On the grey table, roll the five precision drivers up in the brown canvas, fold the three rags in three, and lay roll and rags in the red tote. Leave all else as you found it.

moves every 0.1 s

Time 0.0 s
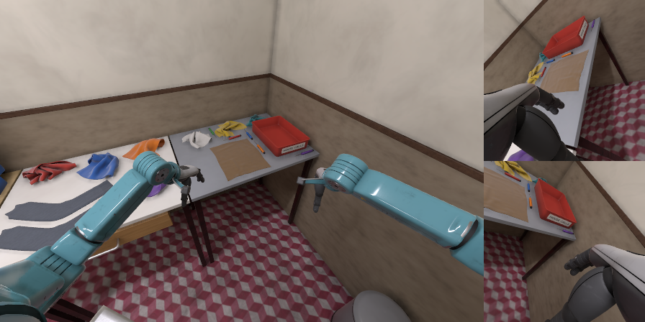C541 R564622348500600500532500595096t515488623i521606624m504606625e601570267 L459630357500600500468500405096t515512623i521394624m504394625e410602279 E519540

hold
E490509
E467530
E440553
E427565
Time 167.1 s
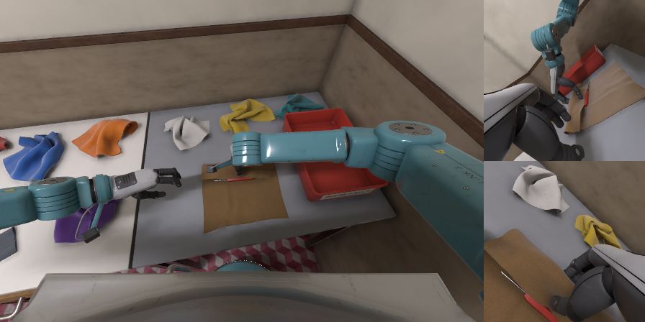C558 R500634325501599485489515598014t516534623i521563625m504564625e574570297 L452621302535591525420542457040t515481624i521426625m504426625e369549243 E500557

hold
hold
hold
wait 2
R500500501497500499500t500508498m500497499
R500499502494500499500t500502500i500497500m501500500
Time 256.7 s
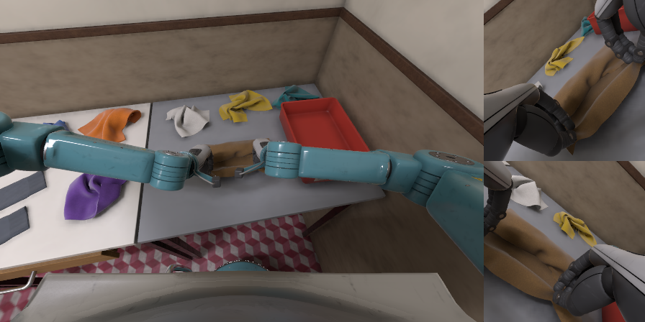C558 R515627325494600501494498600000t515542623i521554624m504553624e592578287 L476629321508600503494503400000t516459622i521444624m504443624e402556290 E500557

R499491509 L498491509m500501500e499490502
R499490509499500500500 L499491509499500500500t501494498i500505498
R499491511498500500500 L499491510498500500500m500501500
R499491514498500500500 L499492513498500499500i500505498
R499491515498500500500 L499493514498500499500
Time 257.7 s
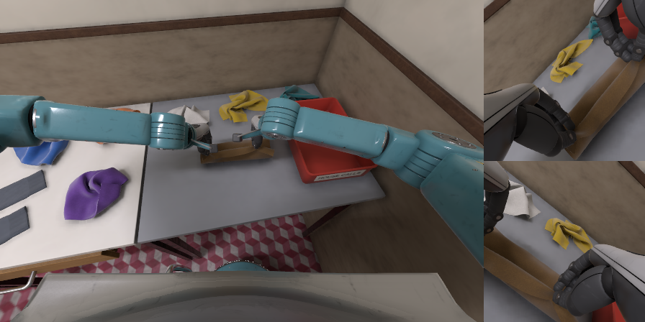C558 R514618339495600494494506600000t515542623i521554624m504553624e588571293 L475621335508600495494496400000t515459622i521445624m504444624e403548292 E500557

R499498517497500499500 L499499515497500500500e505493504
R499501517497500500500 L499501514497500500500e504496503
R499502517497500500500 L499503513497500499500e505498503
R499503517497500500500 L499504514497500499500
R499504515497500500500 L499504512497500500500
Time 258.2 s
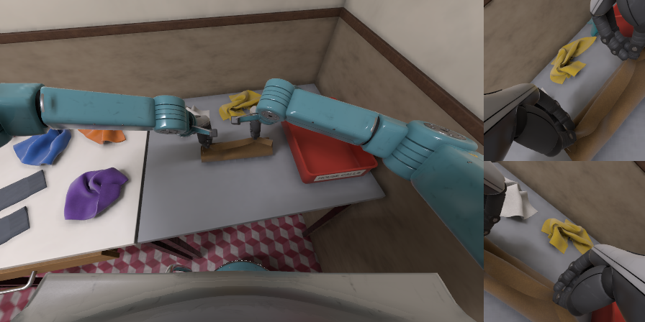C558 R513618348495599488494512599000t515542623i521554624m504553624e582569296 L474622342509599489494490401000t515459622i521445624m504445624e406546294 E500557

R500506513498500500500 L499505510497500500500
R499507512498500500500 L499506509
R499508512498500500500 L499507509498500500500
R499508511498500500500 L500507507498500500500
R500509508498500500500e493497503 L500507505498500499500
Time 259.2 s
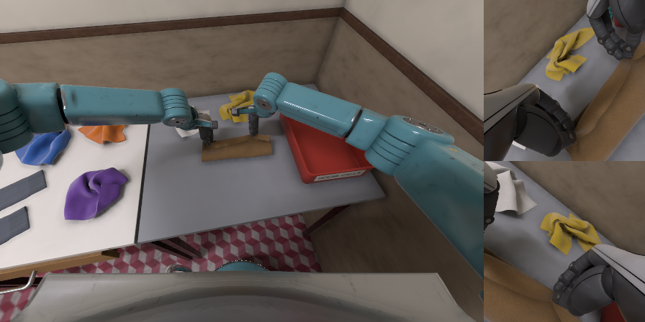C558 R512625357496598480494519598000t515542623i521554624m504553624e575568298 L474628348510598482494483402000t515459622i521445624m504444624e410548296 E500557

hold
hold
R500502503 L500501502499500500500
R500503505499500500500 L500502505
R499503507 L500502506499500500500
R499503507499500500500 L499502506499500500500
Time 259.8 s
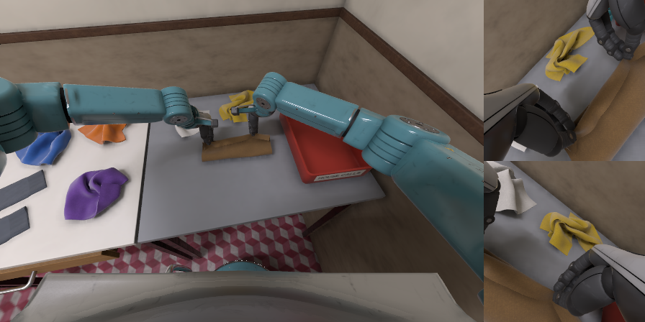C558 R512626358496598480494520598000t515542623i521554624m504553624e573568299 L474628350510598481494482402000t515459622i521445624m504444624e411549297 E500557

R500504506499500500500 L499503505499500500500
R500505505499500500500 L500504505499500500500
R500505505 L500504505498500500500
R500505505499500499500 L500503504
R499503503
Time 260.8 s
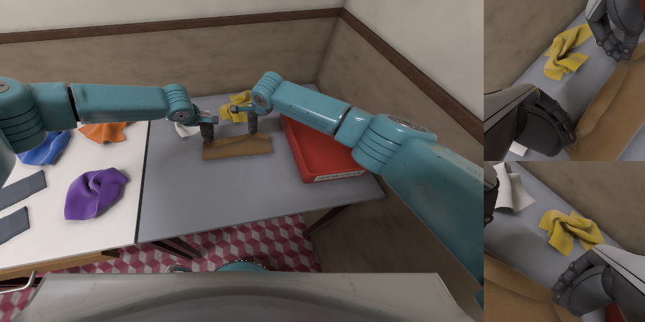C558 R512629362497597477494522597000t515542623i521554624m504553624e569568299 L474630352510597478493479402000t515459623i521445624m504444624e413550298 E500557

R500499501t500493501i500505501m500506501 L500499502501500500500t500506501i500496500m500496501
R500498503502500501500t500491502i500506501m500507501 L500498504502500500500t500508502i500495501m500495502
R500496504504500501500t500490502i500508501m500507501 L500496505504500500500t500511501i500491501m500493501
R500495503504500500500t500492501i500506501m500505501 L500495504504500500500t500507501i500494501
R500494502504500500500i500505500m500504500 L499494503504500500500t500506500i500495500m500495500
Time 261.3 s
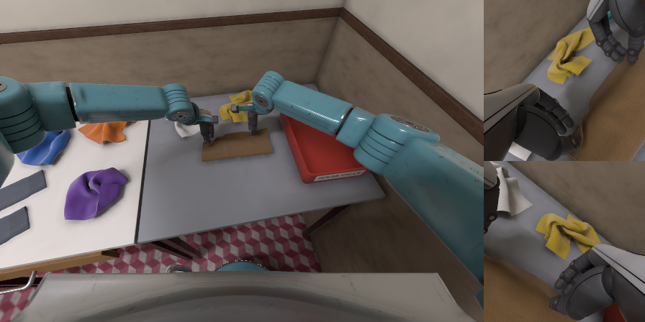C558 R512628363496598482494518598014t515533625i521562626m504561625e570568299 L474629354509598483494484402016t515468624i521437625m504438625e413549298 E500557

R500494502504500500500t500495500i500505500m500505500 L500493502504500500500t500504500i500496500m500496500
R500493501504500500500i500503500 L500493502504500500500t500505500i500496500m500496500
R500492501504500501500t500494500i500505500m500506500 L500493502504500501500t500505500i500495500m500496500
R500492501504500501500t500496500i500503500m500503500 L500492501504500501500t500505500i500496500m500496500
R500493501504500500500t500494500i500506500m500506500 L500492501504500500500t500505500i500495500m500495500e497494500
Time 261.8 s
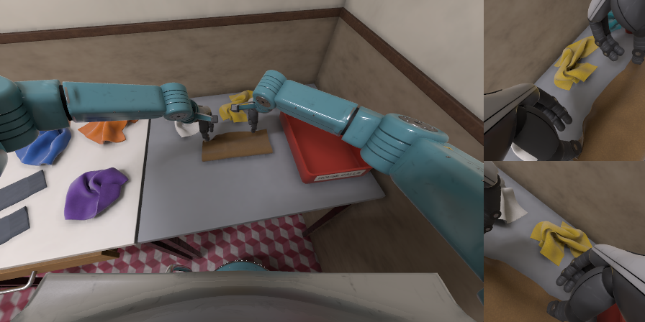C558 R512624364495599489494511599028t515526625i521568626m504568625e573568299 L473625356508599490494491401029t515475624i521431625m504431625e411548297 E500557

R499493500504500500500t500497500i500503500m500503500 L500492501504500500500t500505500i500496500m500495500
R500493500504500500500t500495500i500505500m500505500 L499492501504500500500t500505500i500496500m500495500
R500493501504500501500t500496500 L499492501504500500500m500497500
R500493501505500501500 L499491501504500500500
R500492500504500500500 L500491501504500500500
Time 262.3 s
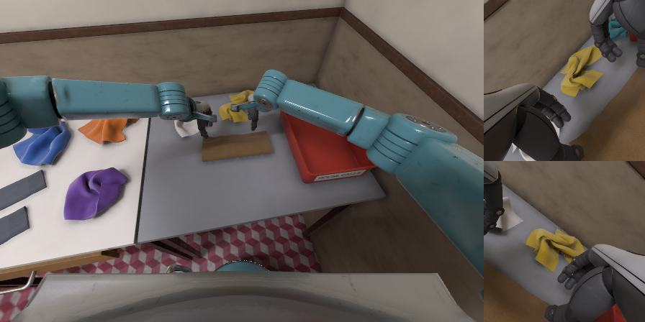C558 R512620365494600497494503600039t515520624i521574626m504574625e576567298 L473620356509600498493498400040t515481624i521426625m504426625e409546296 E500557

R500492499504500500500 L499491501504499500500
R500494499503500500500 L499493500504500501500
hold
L500500500500500500500
hold
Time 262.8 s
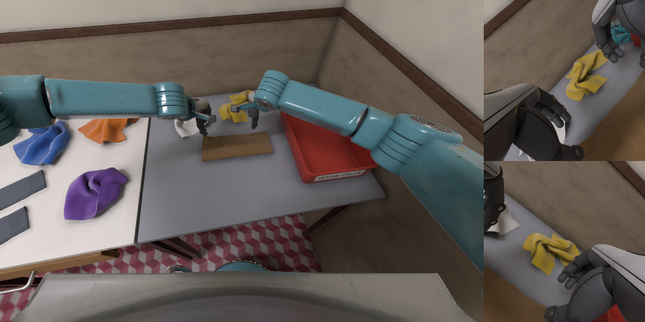C558 R512617365495600501494499600040t515519624i521574626m504574625e577567298 L473617357508600503494503400040t515481624i521426625m504425625e408545296 E500557

hold
hold
L497499497501503500500
L494498494502506500500
L490497492503508500500
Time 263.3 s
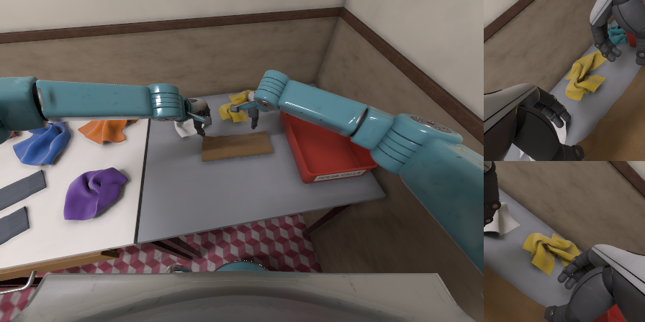C558 R512617365494600501494499600040t515519624i521574626m504574625e577567298 L471617355508600504488505401040t515481624i521426625m504425625e405545294 E500557

R499500500t500499500i500501500m500501500 L487497490504510501500
R494500498 L485497489505512500500
R488501496501499499500t500498500i500502500m500502500 L485497487505513500500e476494483
R483502494501498498500t500498500i500502500m500502500 L485498485505513499500
R480503493500497497500e485498503 L485498486505513499500
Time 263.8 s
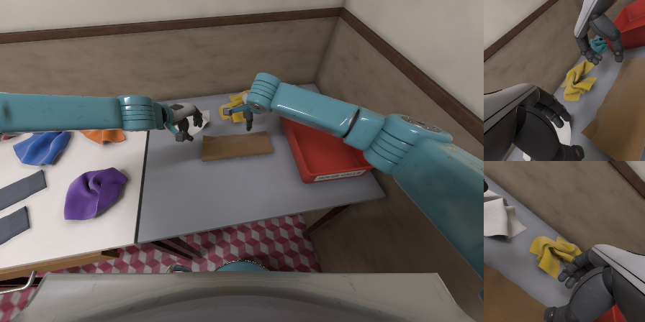C558 R506618363496600502492498600043t515518624i521576626m504576625e574568299 L463615349510599512467514407040t515481624i521426625m504425625e394543286 E500557

R478504491500497497500t500496500i500503500m500503500e483498503 L486499486505514499500
R477504492500497498500t500498500i500502500m500502500 L487499486506514499500
R481506493500497498500t500495500i500505500m500504500 L488500485505513499500
R487506494t500498500i500502500m500502500 L488501485505513499500
R493506496499499499500t501495500i500505500m500505500 L489501486505513498500
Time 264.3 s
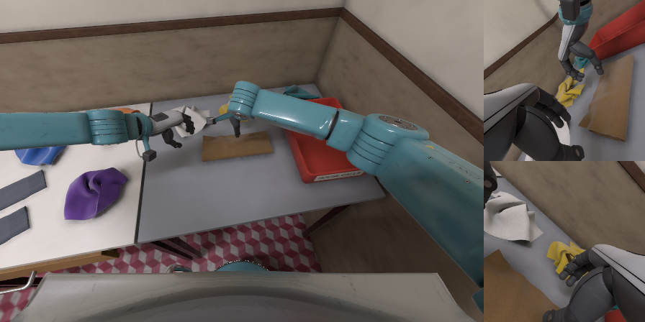C558 R497621359500600501487499599052t515513624i521580626m504580626e566568299 L457615341515597519445524420040t515481624i521426625m504425625e384543276 E500557

R498507498497499500500t501498500i500501500m500502500 L489502485505513498500
R499507499495500500500t500495500i500505500m500505500 L490502485505513497500
R500507500493500499500t500498500i500502500m500502500 L490504485505513497500
R500507500491500499500t500494500i500506500m500505500 L490505485505513496500
R500508500489500499500t500498500i500502500m500502500 L490505485505513496500
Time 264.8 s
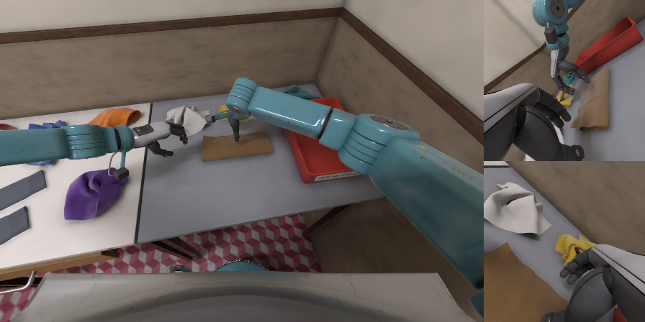C558 R497625358501599489487511598063t515508625i521586626m504586625e562568299 L452616333526594523430535438040t515481624i521426625m504425625e378543267 E500557

R500510501489500498500t500494500i500506500m500506500 L491505485505513496500
R500512501490500499500t500497500i500502500m500503500 L492506485504513496500
R500513500492500499500t500495500i500505500m501505500e486496500 L493507485504512495500
R501514499494500499500e487497501 L494506487504511496500
R500512499495500499500t500497500m500503500e489497500 L496505489503509497500
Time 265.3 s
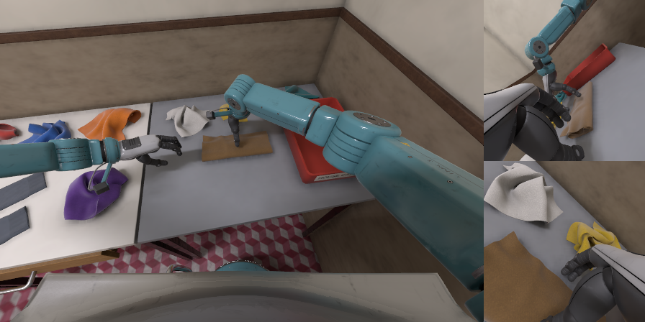C558 R497631357504596473487527595074t515503625i522592626m504591626e554566299 L449619326538589524421545458040t515481624i521426625m504425625e375544263 E500557

R501511499m500501500e492498500 L497504492502506497500
R501506498498500500500e498498500
R501502495i500501500e503498501 L500500499500501500500
R501500494499500500500t500504500i499499500m500499500e506499502
R502499494t500501500 L500500500
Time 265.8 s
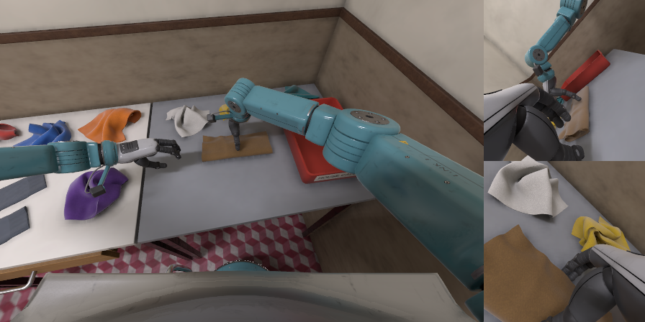C558 R497633356504595470487530595075t515502625i521592626m504592626e553565300 L448620324541588524420547462040t515481624i521426625m504425625e375544262 E500557

R502500493499500500500t500503500
R501500493t500499500
R500500496499500500500
R500500499
hold
hold
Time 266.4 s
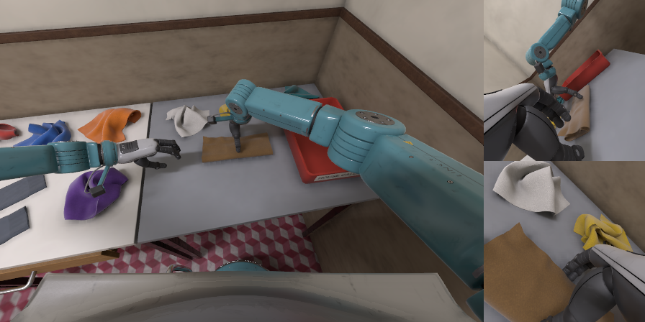C558 R498633353504595469487531594074t515503625i521591626m504591626e556566300 L448620324541588523420547462040t515481624i521426625m504425625e375544262 E500557

R500497498501500500500t500501500m500499500
R500494497503500500500t500503500
R501493497503500500500t500501500m500498500
R501494497503500500500t500501500m500499500
R501495497503500501500t500505500i500497500m500498500
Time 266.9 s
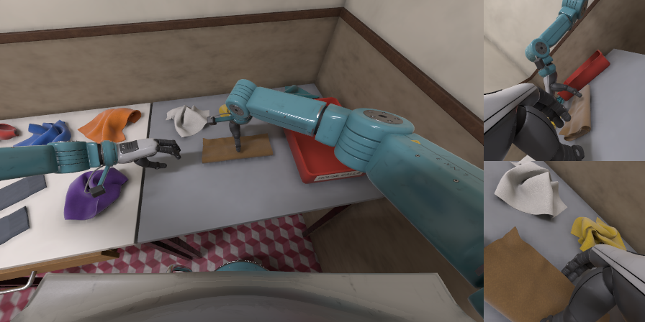C558 R498631352504596473487527595071t515504625i521591626m504590626e559566300 L448620324541588523420547462040t515481624i521426625m504425625e375544262 E500557

R501495497504500501500t500503500m500497500
R501495497504500500500
R500496497503500500500i500501500m500499500
R500496498503500501500t500505500i500498500m500498500
R500497498503500501500t500501500i501497500
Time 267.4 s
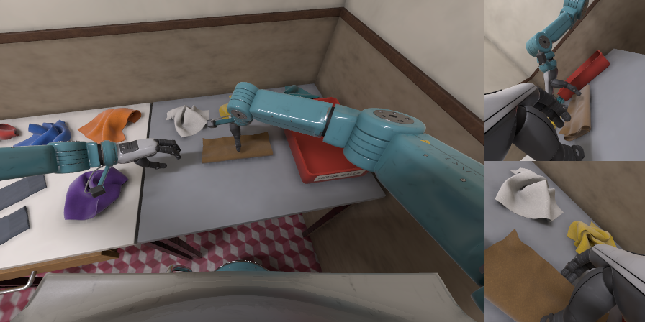C558 R498628351503598479487521597066t515507625i521589626m504588626e564566300 L448620324541588523420547462040t515481624i521426625m504425625e375544262 E500557

R500499499502500500500
Rt500501500i500501500
R500500500t500499500i500499500
hold
hold
R500500499499500500500i500501500
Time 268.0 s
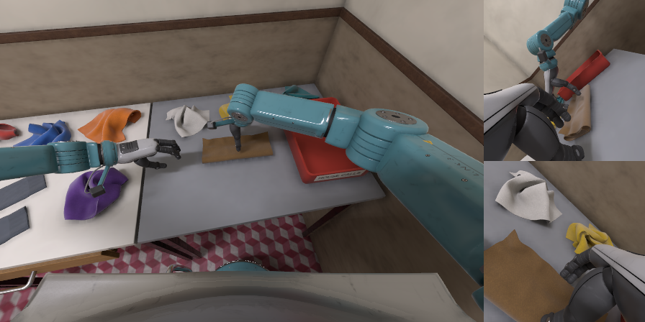C558 R498628351502598481487519597062t515508625i521585626m504586626e564566300 L448620324541588523420547462040t515481624i521426625m504425625e375544262 E500557

R500500498497500500500t500504500i500499500m500498500
R501500498496500500500t500501500
R501500498497500499500t500501500i500499500m500499500
R500501497498500499500t500505500i500497500m500498500
R500501496t500504500i500497500m500495500
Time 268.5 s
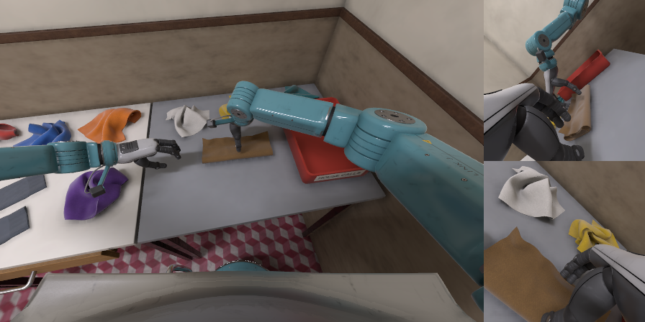C558 R499628349503597477487524596059t515511625i521585626m504584626e564566300 L448620324541588523420547462040t515481624i521426625m504425625e375544262 E500557

R501500495499500500500i500496500
R502499494499500500500t500503500i500496500m500495500
R502499494499500500500i500496500m500496500
R501499494499500500500t500501500i500499500m500499500
R500499496t500506499i500496499m500497499
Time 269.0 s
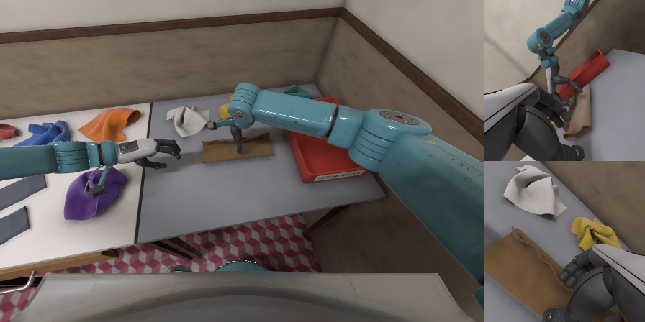C558 R499628346503597475487525596048t515516625i521579626m504578626e566566300 L448620324541588523420547462040t515481624i521426625m504425625e375544262 E500557

Rt500501500i500498500m500499500
R500500499t500505499i500496499m500497499
Rt500498500i500500501m500501500
Ri500501500m500501500
Ri500501500
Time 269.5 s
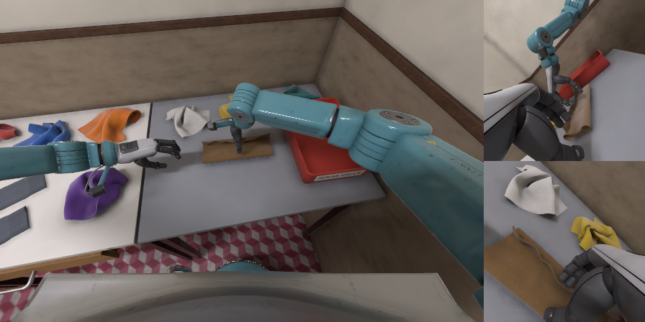C558 R499628346503597475487525596045t515517624i521577626m504577625e566566300 L448620324541588523420547462040t515481624i521426625m504425625e375544262 E500557

hold
hold
hold
hold
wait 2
R500501500502500500500t500503500i500498500m500497500
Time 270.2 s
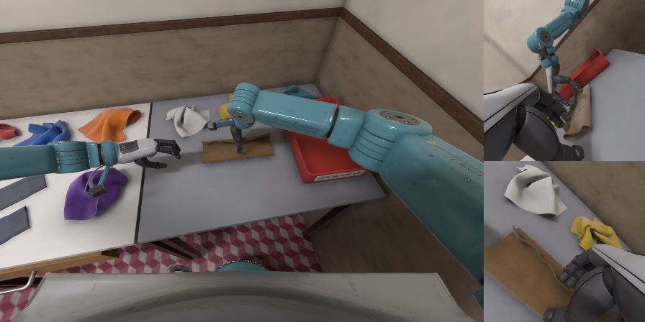C558 R499628346503597475487525596045t515517624i521577625m504577625e566566300 L448620324541588523420547462040t515481624i521426625m504425625e375544262 E500557

R500501500504500501500m500499500
R500502500505500501500t500507500i500496500m500498500
R500502500505500501500t500504500i500496500m500496500
R500501500505500501500t500504500i500495500m500495500
R500501500506500500500t500503500i500496500m500493500
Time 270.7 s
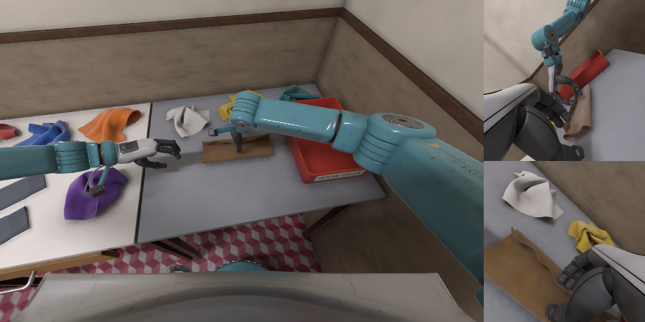C558 R499628346502599484487516598034t516523624i521571625m504572625e568567299 L448620324541588523420547462040t515481624i521426625m504425625e375544262 E500557

R500502500506500500500t500503500i500496500
R500502500505500501500t500506500i500496500m500495500
R500501501505500501500t500504500i500496500m500495500
R500501501505500501500t499506500i500493500m500495500
R499501501505500501500i500496500m500495500
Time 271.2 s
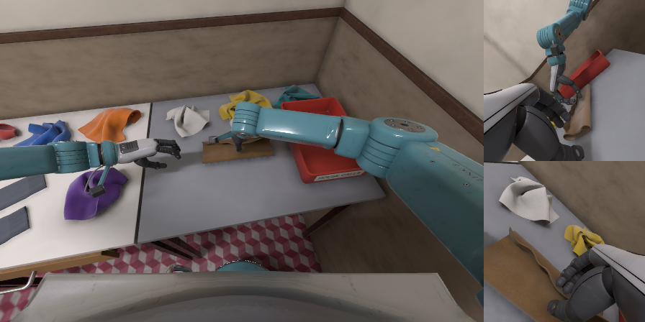C558 R499629347500600494487506599020t515529624i521564625m504564625e570569298 L448620324541588523420547462040t515481624i521426625m504425625e375544262 E500557

R499501501505500500500t500504500i500495500m500495500e502499500
R500500501505500500500t500504500i500495500m500495500
R500500502505500501500t500504500m500495500
R500501502505500501500t500504500i500495500m500495500
R500501502505500500500t500504500i500495500m500495500
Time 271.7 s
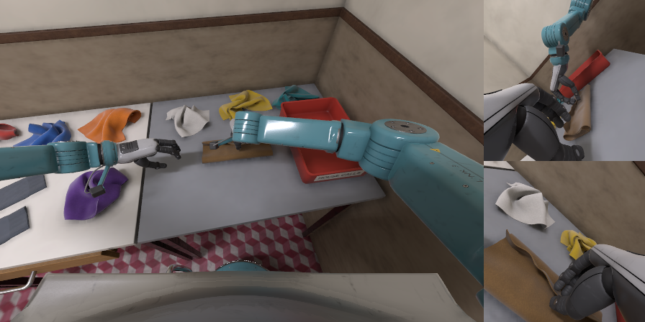C558 R499629348499600502487498599008t515534624i521558625m504557625e571570298 L448620324541588523420547462040t515481624i521426625m504425625e375544262 E500557

R500500502503500500500t500504500i500495500m500495500
Rt500505500i500494500m500495500
Rt500505500i500494500m500495500
Rt500505500i500494499m500494500
Rt500505500i500494499
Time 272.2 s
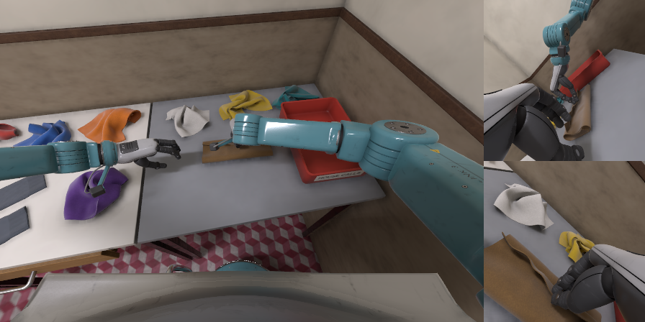C558 R499629348499600505487495599000t515540625i521551626m504549626e571570298 L448620324541588523420547462040t515481624i521426625m504425625e375544262 E500557

Rt500506500
Rt500507499
Rt500505498m500498499
Rt501509497i499494498m500496498
R500496499t501513495i499491497m500495497
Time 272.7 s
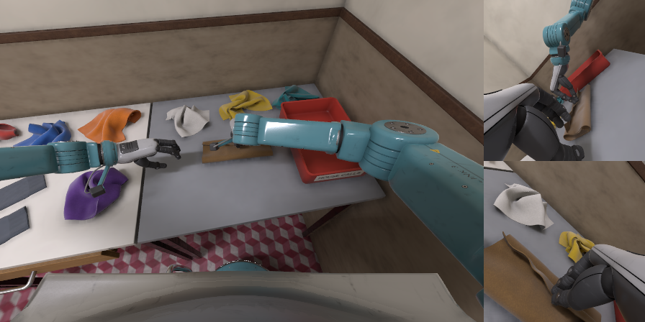C558 R499629348499600505487495599000t515541625i522549625m504547626e571570298 L448620324541588523420547462040t515481624i521426625m504425625e375544262 E500557

R500491498499500500500t502516494i498490496m500495497
R500487497497500500500
R500485496497500499500t502514495i498491496
R500484494497500499500
R501484491
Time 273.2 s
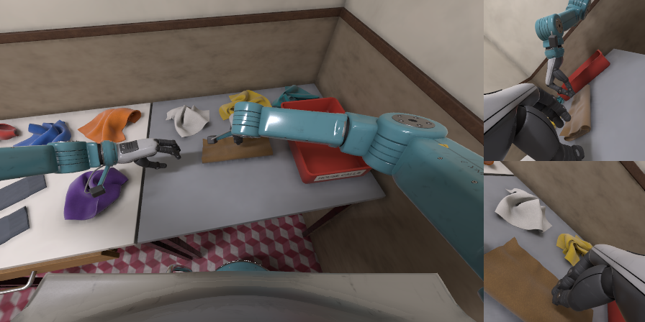C558 R499622346500600501487499599000t514541625i521547625m504547625e572567299 L448620324541588523420547462040t515481624i521426625m504425625e375544262 E500557

R502486488t502502499i500501500m500502500
R502488485499500500500i500503501m500504500e507494501
R502490483e507495501
R502492481t501505499i500502500m500502500e507497500
R503496480t501506499i500499500
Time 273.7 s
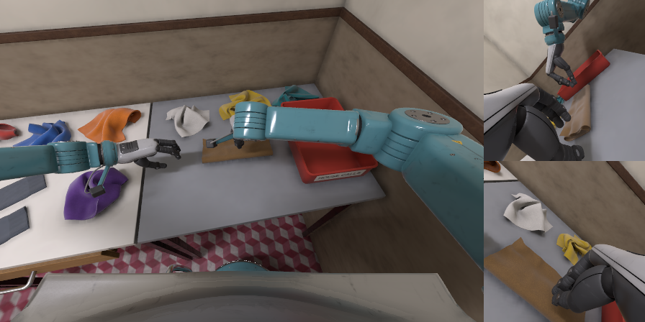C558 R500616337500600500487500599000t514540625i521549625m504550625e576565299 L448620324541588523420547462040t515481624i521426625m504425625e375544262 E500557

R503498480m500499500
R502503480
R502507481t502504499i500499500
R502510482t501503499
R502511483i500499499
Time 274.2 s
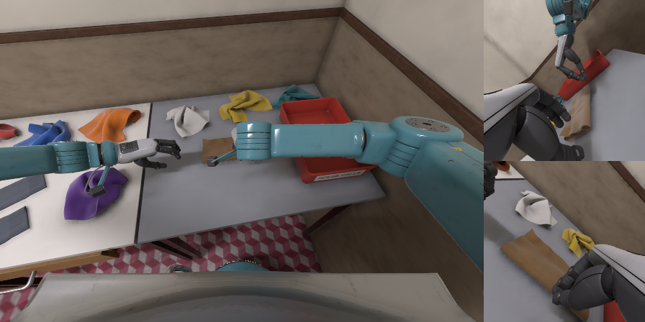C558 R501618328500600500487500599000t514542625i521551626m504550626e578568298 L448620324541588523420547462040t515481624i521426625m504425625e375544262 E500557

R502513483m501500500
R503514484t501503499
R502515486e502507496
R501516487e501506496
R501516487499500500500e500508496
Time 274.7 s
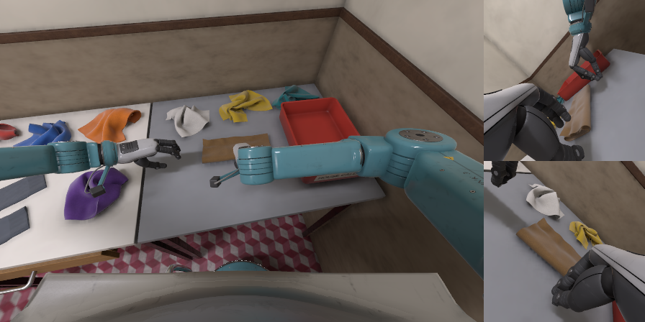C558 R503627319500600500487500599000t514540625i521549625m505550626e579572295 L448620324541588523420547462040t515481624i521426625m504425625e375544262 E500557

R501515486498500500500e501509495
R502512486e501508496
R502508485499500500500i500502500e501506496
R502506483
R502504482499500500500i501502500
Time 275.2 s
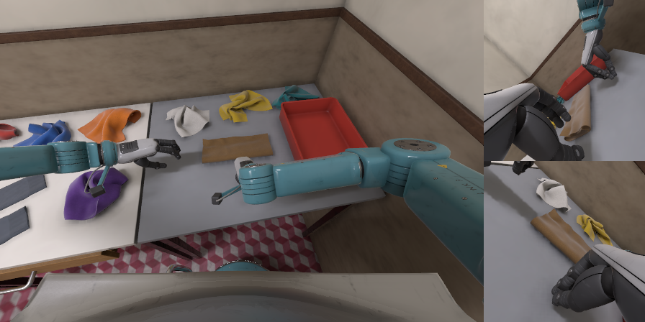C558 R504632311500600498487502599000t514540625i521549625m505550626e580576293 L448620324541588523420547462040t515481624i521426625m504425625e375544262 E500557

R503504481
R503504480498500499500t501503498
R502503481t501502499
R501502482499500500500t501503499
R502501485t501504499m500499499
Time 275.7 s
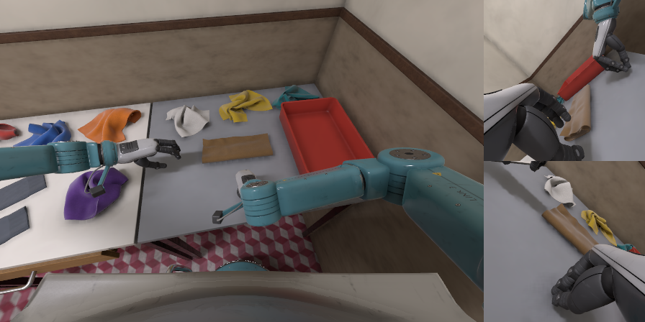C558 R505633301500600496487504599000t514540625i522549625m505550626e580580290 L448620324541588523420547462040t515481624i521426625m504425625e375544262 E500557

R502500489499500500500i500502500e500500500
R501500494
hold
hold
hold
hold
hold
hold
hold
hold
hold
hold
Ri501502500
hold
Rt500503499
Ri500503500
hold
hold
Rt501504499
hold
hold
hold
hold
Rt501503499
hold
hold
hold
Rt501504499i501502500
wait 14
R499497503i500504501
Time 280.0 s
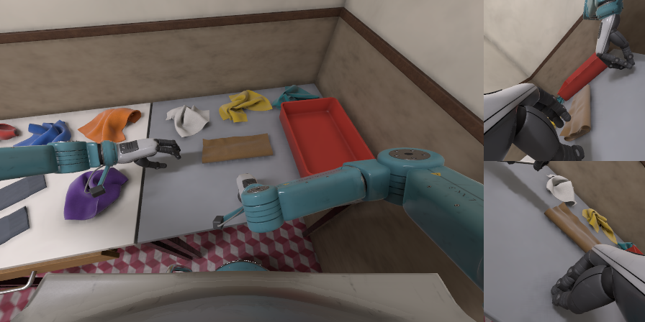C558 R505633298501600495487505599000t514540624i522549625m505550625e580580290 L448620324541588523420547462040t515481624i521426625m504425625e375544262 E500557

R498493508499500500500t500502499m500501500
R498490512t500496499i501509501m499506500
R498488515499500500500t500498500i501509502m500503501
R497487518498500499500t501493500i501511501m500508501
R496487521t501497500i500508501m500502500
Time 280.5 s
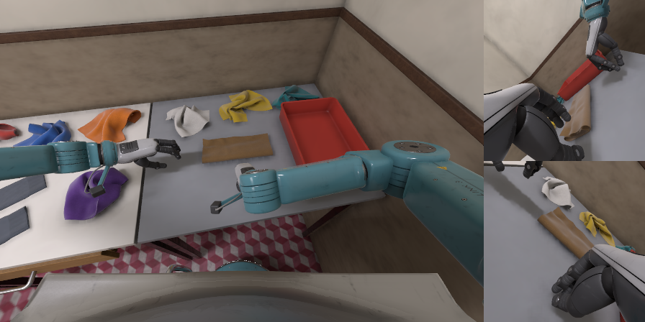C558 R504628305501600493487507599002t514537624i522555627m504555626e580576293 L448620324541588523420547462040t515481624i521426625m504425625e375544262 E500557

R496489521498500500500t501493500i500509499m500507500
R496491521498500500500t500499500i499502499m500502500
R496494522498500500500t500494500i499505499m500507500e497489507
R496497523498500500500t500498500i499501499m500503499
R496498523497500500500t501493500i500507500m500508500
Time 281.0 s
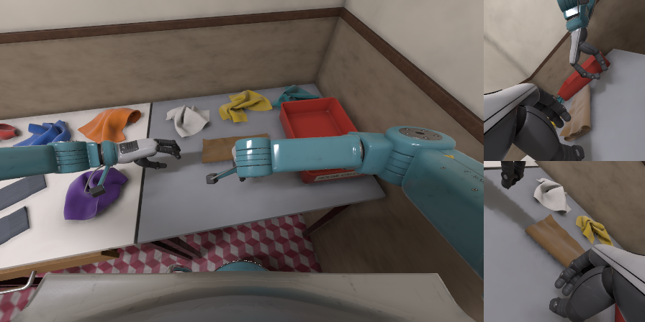C558 R502624316502599489487511599017t514531624i521563626m504562625e578571296 L448620324541588523420547462040t515481624i521426625m504425625e375544262 E500557

R496499523497500500500t501498500i500502500m500502500
R496499524497500500500t501493500i500507500m500507500
R495499525497500500500t500498500i500502500m500502500
R495499525497500500500t500493500i500507500m500507500
R495499525497500499500t500498500i500502500m500502500
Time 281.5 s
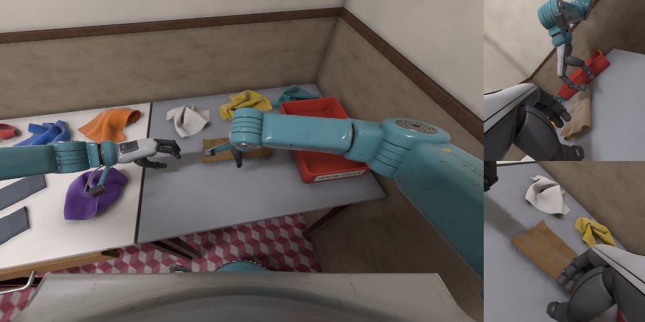C558 R499623329502598482487518598029t515525624i521569626m504569625e574569298 L448620324541588523420547462040t515481624i521426625m504425625e375544262 E500557

R496500524497500499500t500493500i500507500m500507500
R495500524497500500500t500498500i500502500m500502500
R496500525498500500500t500493500i500507500m500507500e487492504
R495500525498500500500t500498500i500501500m500502500e485491504
R496501526497500500500t500493500i500506500m500507500
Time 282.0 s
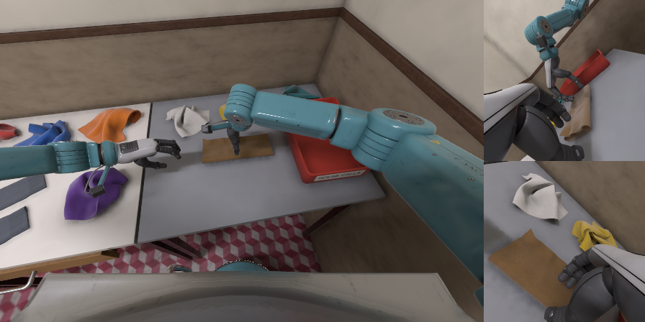C558 R497624341503597477487523597042t515519624i521576626m504576625e566565300 L448620324540588523420547462040t515481624i521426625m504425625e375544262 E500557

R495503527497500500500t500498500i500501500m500501500
R495504527497500500500t500493500i500507500m500506500
R495506524497500499500t500498500i500502500m500501500
R497509517497500499500t500493500i500507500m500507500
R499511509497500500500t500498500i500501500m500502500
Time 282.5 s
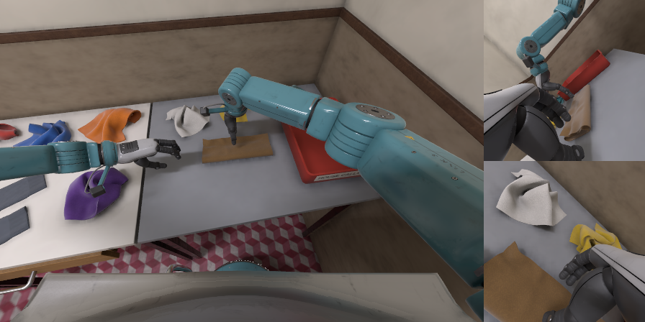C558 R494626354504595470487530594054t515512624i521582626m504582625e553563300 L448620324541588523420547462040t515481624i521426625m504425625e375544262 E500557

R500512503497500500500t501496500i500504500m500504500
R500512500497500500500
R500507498
R501502495t500499500
R502499494
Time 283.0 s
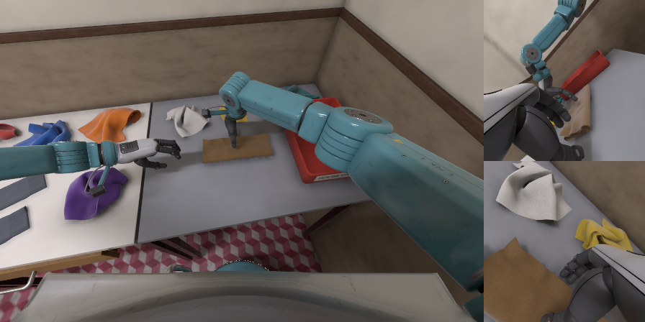C558 R495631354504594466487534593062t515509624i522586626m504585625e550564299 L448620324541588523420547462040t515481624i521426625m504425625e375544262 E500557

R502499494e509497503
R501498494
R501497496
R501497496
R501497496
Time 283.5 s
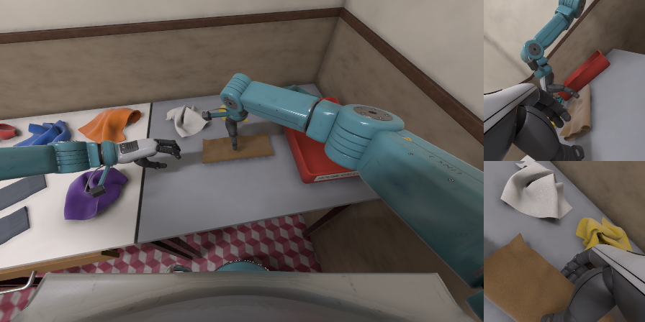C558 R495630351504594466487534593062t515508624i522586626m504585625e554564300 L448620324541588523420547462040t515481624i521426625m504425625e375544262 E500557

R501497494
R501498493
R501499493
R501499493
hold
